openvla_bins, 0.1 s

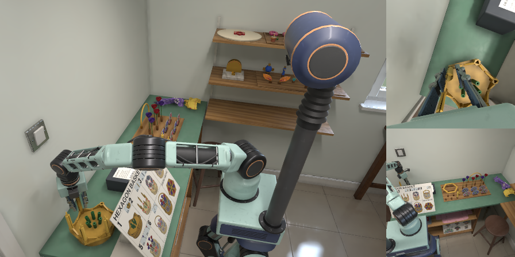R -475 319 1048, -13 72 68, 90 -21 39, 30. Base. Camera 970, 6 -83 -55

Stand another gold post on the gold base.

129 116 120 128 128 128 55 128 128 128
